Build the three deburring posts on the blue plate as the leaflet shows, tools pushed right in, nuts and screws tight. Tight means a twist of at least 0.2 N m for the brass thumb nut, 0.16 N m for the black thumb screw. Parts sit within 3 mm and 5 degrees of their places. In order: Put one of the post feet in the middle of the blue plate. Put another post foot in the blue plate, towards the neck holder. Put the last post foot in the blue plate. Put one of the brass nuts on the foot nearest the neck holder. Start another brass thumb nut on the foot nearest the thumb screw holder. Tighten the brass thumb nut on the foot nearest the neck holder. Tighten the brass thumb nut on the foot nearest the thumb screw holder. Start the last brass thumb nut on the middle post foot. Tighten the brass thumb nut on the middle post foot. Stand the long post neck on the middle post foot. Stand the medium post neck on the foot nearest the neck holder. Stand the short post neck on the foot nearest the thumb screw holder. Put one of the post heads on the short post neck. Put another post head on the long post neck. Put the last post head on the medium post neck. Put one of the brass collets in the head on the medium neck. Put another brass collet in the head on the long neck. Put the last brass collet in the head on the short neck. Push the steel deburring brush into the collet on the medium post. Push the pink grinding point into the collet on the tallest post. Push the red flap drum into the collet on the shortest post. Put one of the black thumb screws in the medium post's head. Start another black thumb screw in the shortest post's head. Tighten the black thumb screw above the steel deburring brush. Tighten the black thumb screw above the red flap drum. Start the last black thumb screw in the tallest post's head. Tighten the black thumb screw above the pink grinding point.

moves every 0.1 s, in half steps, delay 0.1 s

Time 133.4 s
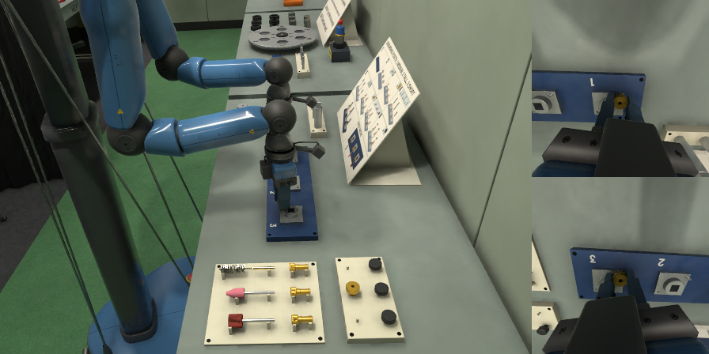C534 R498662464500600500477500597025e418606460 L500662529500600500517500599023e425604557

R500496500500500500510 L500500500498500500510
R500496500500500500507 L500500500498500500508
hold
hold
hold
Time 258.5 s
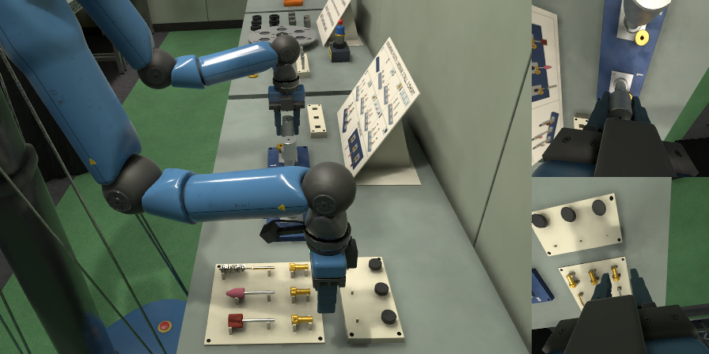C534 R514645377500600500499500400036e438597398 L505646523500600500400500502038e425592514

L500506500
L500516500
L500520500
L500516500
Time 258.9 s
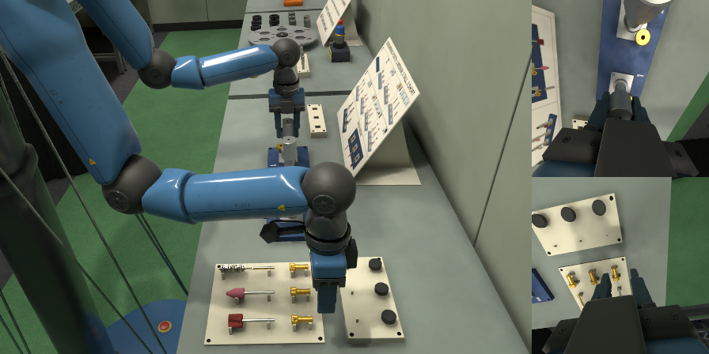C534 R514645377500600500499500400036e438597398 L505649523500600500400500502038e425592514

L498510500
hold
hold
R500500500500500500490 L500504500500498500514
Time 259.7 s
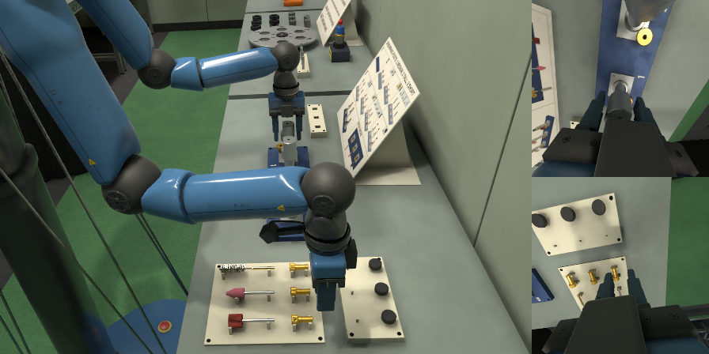C534 R514646377500600500499500400026e438597398 L505651523500600500400500501052e425592514

R500498500
R499500506 L499496508
R500504518 L499494524
R501510538 L499492542500496500500
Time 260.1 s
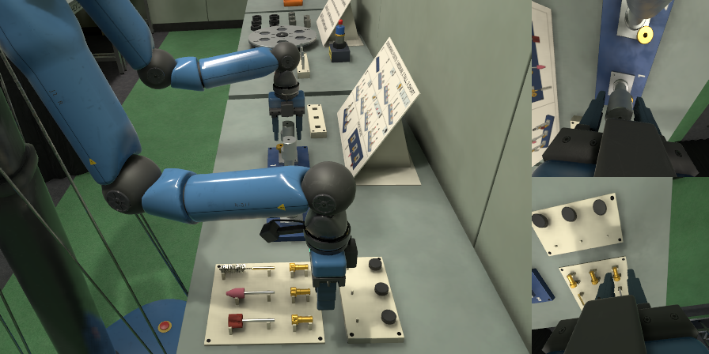C534 R514646379500600500499500400026e437597399 L504650527500600500400500500052e425592515

R499516559 L501490556500486500500
R499522575 L502488562500470500500
R500524587 L499488561500452500500
R501526591 L499488557500440500500
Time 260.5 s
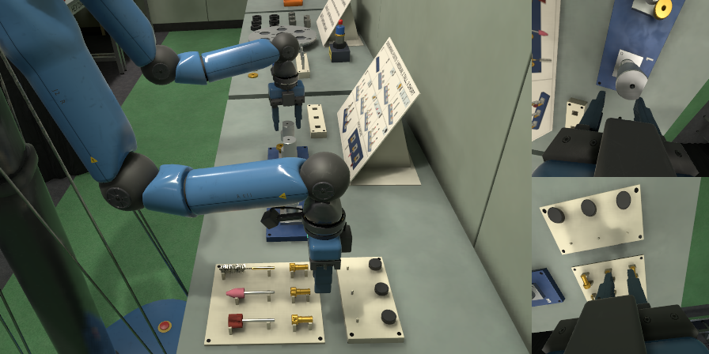C534 R514651397500600500499500400026e435598403 L505648540500600500404500473052e427591520

R501526591500502500500 L498488553500434500500
R498526587 L500488550500432502500
R500528581 L500488550500432502500
R500528563 L500486550500432500500
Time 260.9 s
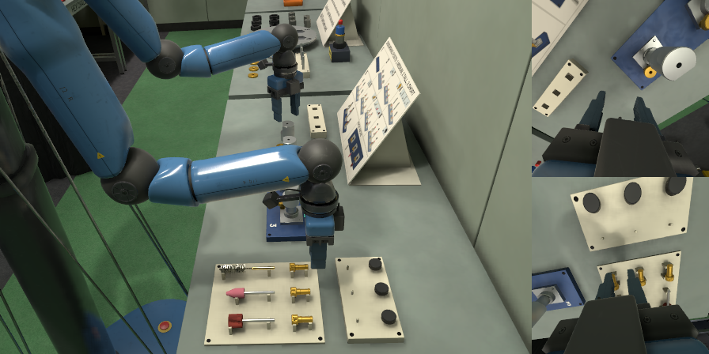C534 R514657413500600499498499400026e435598407 L505645550500600500426500433052e429589524

R501526538 L498488549500432500500
R500520518 L500488548500432500500
R501514506 L500486550500432500500
R500508500 L498488551500434500500
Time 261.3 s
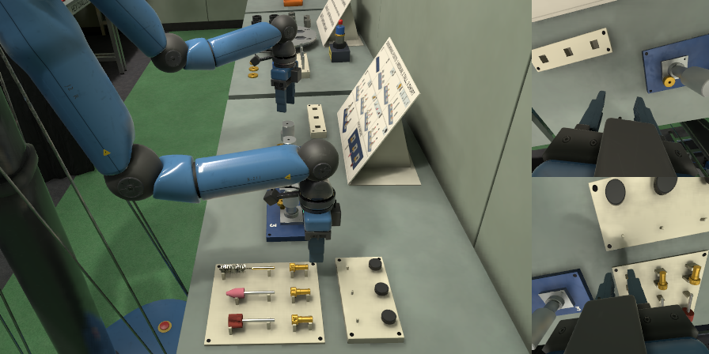C534 R514662419500600500498500400026e435597408 L505643561500600499469499405052e431586530

R500504500 L500488550502432500500
L500488548502434500500
L499488544500438500500
R500500500 L499490538500448500500
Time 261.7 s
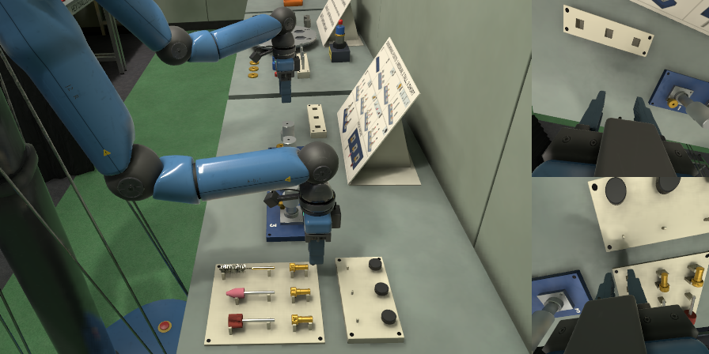C534 R514662419500600500498500400026e435597408 L505640572500600500519500402052e434583535

L499492526500464500500
L500496514500480500500
L500498504500492500500
hold
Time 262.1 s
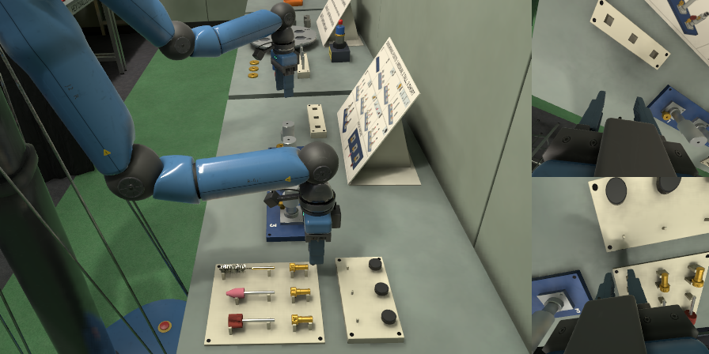C534 R514662419500600500498500400026e435597408 L505639576500600500537500407052e435582537

hold
hold
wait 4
R500506500
R500512500
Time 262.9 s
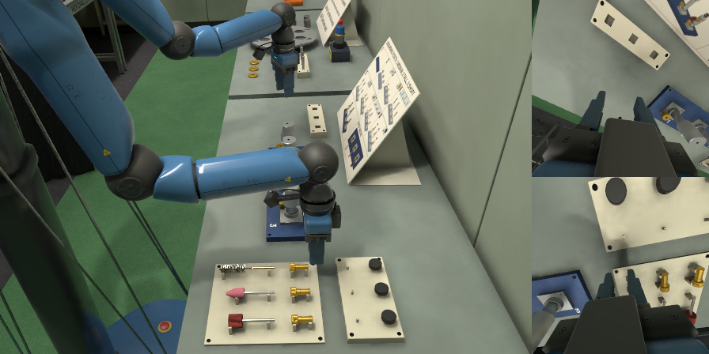C534 R514662419500600500498500400026e435597408 L505639576500600500537500407052e435582537

R500512500
R498508500
R494504501
R492502501
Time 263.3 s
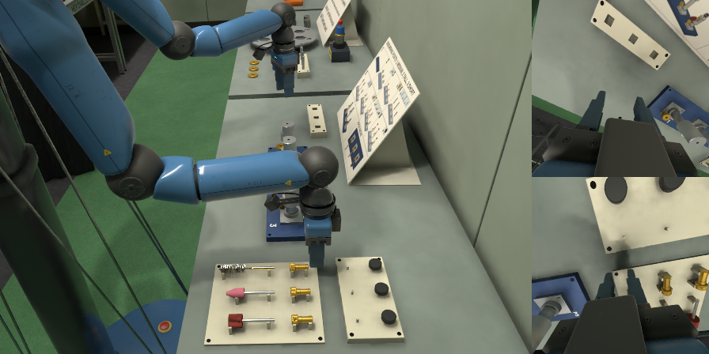C534 R514665419500600500498500400026e435598408 L505639576500600500537500407052e435582537

R492500501
R494498499
R496498498
R496500500
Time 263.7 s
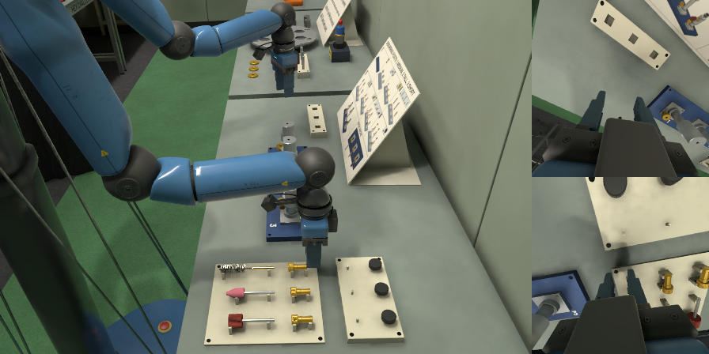C534 R513665419500600500498500400026e434598408 L505639576500600500537500407052e435582537

hold
R498498500
R496490498
R490484497
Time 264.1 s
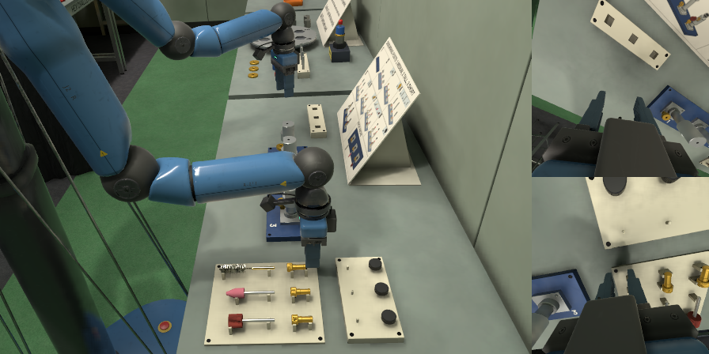C534 R512665419500600500498500400026e433598408 L505639576500600500537500407052e435582537

R469488490
R448496484
R438502483
R442508485 L498498500
